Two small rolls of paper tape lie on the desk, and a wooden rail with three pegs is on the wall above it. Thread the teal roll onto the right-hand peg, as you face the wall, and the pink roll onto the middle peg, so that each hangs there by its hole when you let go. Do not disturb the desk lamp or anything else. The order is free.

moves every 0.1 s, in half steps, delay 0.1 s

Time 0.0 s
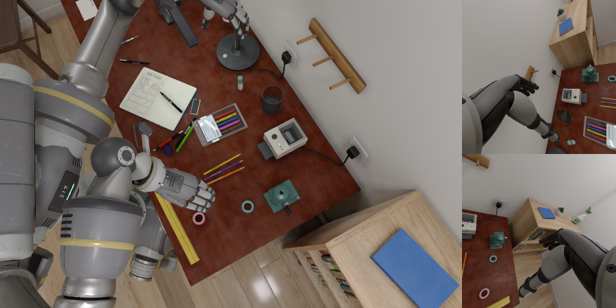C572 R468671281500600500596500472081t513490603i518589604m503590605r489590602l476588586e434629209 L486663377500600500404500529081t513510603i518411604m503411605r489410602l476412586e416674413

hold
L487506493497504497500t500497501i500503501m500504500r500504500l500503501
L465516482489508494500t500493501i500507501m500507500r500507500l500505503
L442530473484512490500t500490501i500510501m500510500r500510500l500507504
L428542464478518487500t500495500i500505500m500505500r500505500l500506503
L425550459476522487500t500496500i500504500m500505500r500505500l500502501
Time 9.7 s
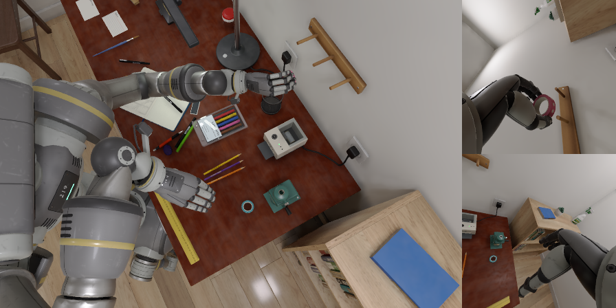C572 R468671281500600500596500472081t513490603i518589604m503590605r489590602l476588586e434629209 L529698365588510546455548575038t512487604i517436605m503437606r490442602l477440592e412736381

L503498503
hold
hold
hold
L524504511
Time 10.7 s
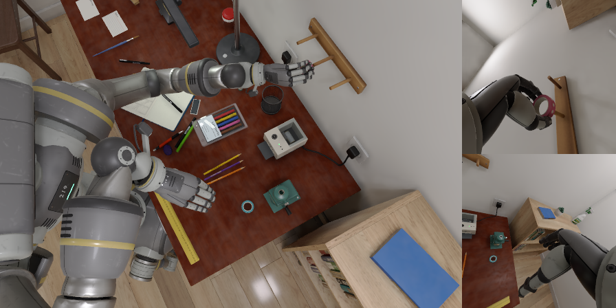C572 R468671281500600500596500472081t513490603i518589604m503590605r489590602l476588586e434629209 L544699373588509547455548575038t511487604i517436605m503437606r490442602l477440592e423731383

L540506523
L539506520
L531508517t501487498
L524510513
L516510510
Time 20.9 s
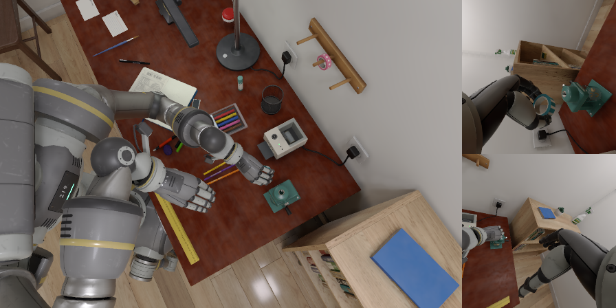C572 R468671281500600500596500472081t513490603i518589604m503590605r489590602l476588586e434629209 L514736311565573519455518587037t512484604i517434605m503435606r490441602l477439592e423741369

L537430559506492471500
L539432559506492471500
L540436562506490471500
L542438564506490471500
L542438562506490471500e506490511
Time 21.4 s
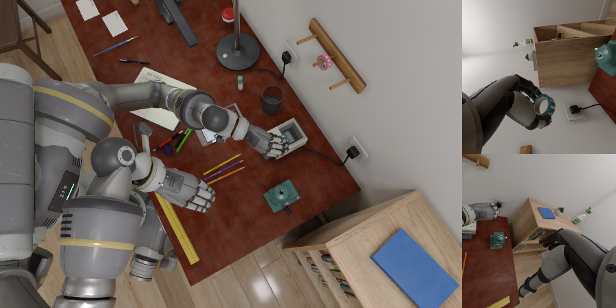C572 R468671281500600500596500472081t513490603i518589604m503590605r489590602l476588586e434629209 L527715330582549530453527584037t512484604i517434605m503435606r490441602l477439592e425736376

L544440563509488469500
L543448558509486467500
L538454553507486467500
L532462542506488471500
L526472532506488473500
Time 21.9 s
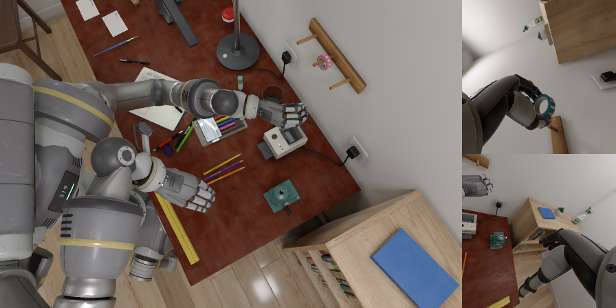C572 R468671281500600500596500472081t513490603i518589604m503590605r489590602l476588586e434629209 L537702344588523542453534581037t512484604i517434605m503435606r490441602l477439592e427736375

L518482520505490478500
L512490511503494484500
L507494506502496488500
L502498500501496494500
L500500498
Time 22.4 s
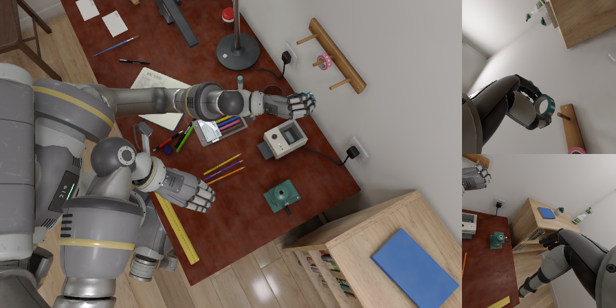C572 R468671281500600500596500472081t513490603i518589604m503590605r489590602l476588586e434629209 L540698347587510548453538579037t512484604i517434605m503435606r490441602l477439592e427739369

hold
hold
L521502515
L546504526
L555504530
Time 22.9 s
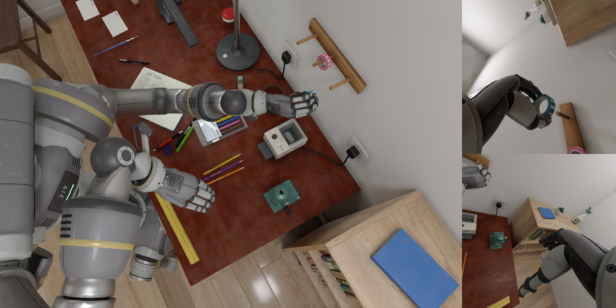C572 R468671281500600500596500472081t513490603i518589604m503590605r489590602l476588586e434629209 L547699350587510548452538579037t512484604i517434605m503435606r490441602l477439592e430737370

L551506529
L547504528
L544504526
L540504523
L539506520
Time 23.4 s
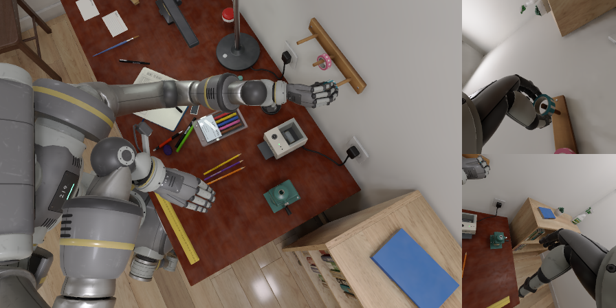C572 R468671281500600500596500472081t513490603i518589604m503590605r489590602l476588586e434629209 L558700357587510548452539579037t512484604i517434605m503435606r490441602l477439592e438731372

L533508517
L526510514
L516510510
L509510506
hold
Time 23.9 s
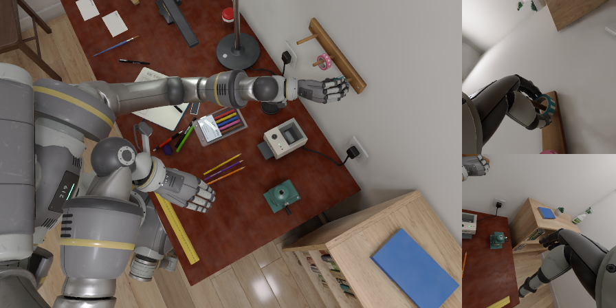C572 R468671281500600500596500472081t513490603i518589604m503590605r489590602l476588586e434629209 L564703361587510548452538579037t512484604i517434605m503435606r490441602l477439592e442728373

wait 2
Lt501492499i500506499m500504499
Lt501500500i500501500m500501500
Lt500501500i500499500m500499500r500499500l500499500
hold
Lt499500500i500499500m500498500r500498500l500498500
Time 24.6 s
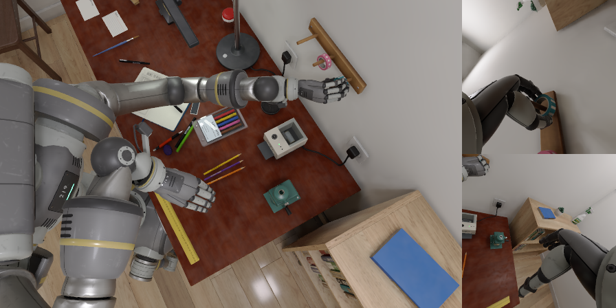C572 R468671281500600500596500472081t513490603i518589604m503590605r489590602l476588586e434629209 L564703361587510548452538579041t513487604i517433605m503435606r490441602l477439592e442728373

Li500499500r500498500l500498500
Lt500504500i500495500m500495500r500494500l500494500
Lt500507500i500494500r500491500l500491500
Lt500505500i500496500r500490500l500493500
Li500499500l500496500
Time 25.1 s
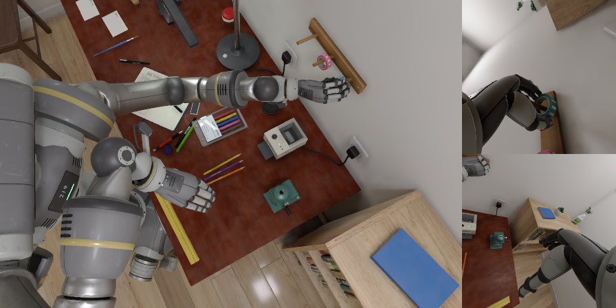C572 R468671281500600500596500472081t513490603i518589604m503590605r489590602l476588586e434629209 L564703361587510548452538579050t512491604i518428605m503430606r490433602l477431592e442728373

Li500502500l500497500
hold
L493500496t500503500i500498500m500497500r500497500l500498500
L480498490t500506500i500494500m500494500r500494500l500494498
L462496478l500495499
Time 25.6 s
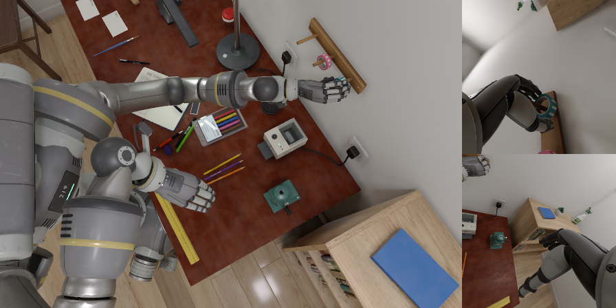C572 R468671281500600500596500472081t513490603i518589604m503590605r489590602l476588586e434629209 L562703359587510548452538579057t512495604i518426605m503426606r490426602l477425592e440729373

L440494467l500496499
L423492457
L416490453
L421492457
L438494466
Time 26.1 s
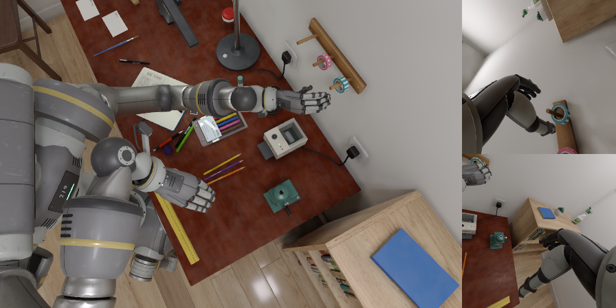C572 R468671281500600500596500472081t513490603i518589604m503590605r489590602l476588586e434629209 L544701349587510548452538579063t512499604i518423605m503423606r490423602l477422590e427739369

L461496480e477520483
L486500491
hold
hold
hold
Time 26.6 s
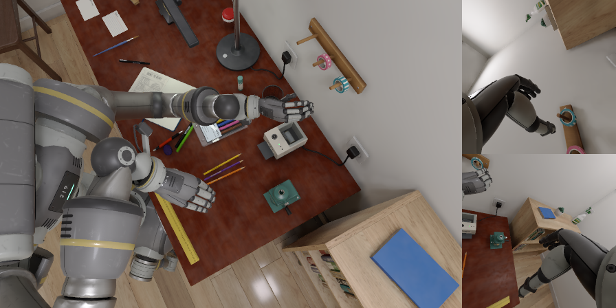C572 R468671281500600500596500472081t513490603i518589604m503590605r489590602l476588586e434629209 L537700346587510548452538579063t512499604i518423605m503423606r490423602l477422590e424742367

hold
hold
hold
hold
hold
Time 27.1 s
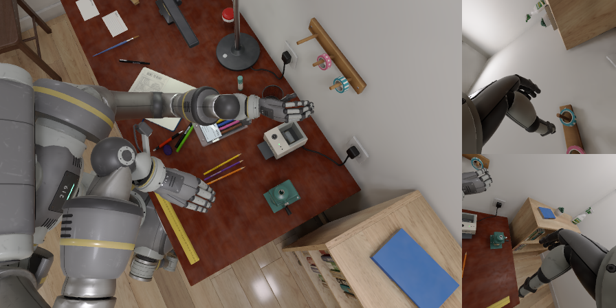C572 R468671281500600500596500472081t513490603i518589604m503590605r489590602l476588586e434629209 L537700346587510548452538579063t512499604i518423605m503423606r490423602l477422590e424742367

hold
hold
hold
hold
hold
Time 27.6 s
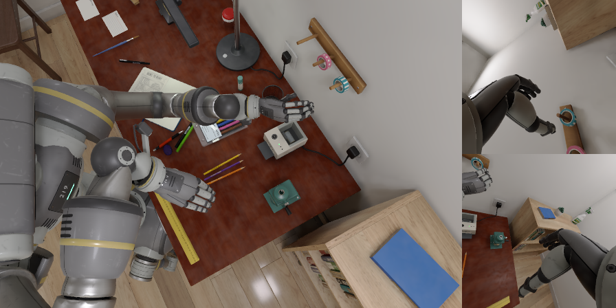C572 R468671281500600500596500472081t513490603i518589604m503590605r489590602l476588586e434629209 L537700346587510548452538579063t512499604i518423605m503423606r490423602l477422590e424742367

done
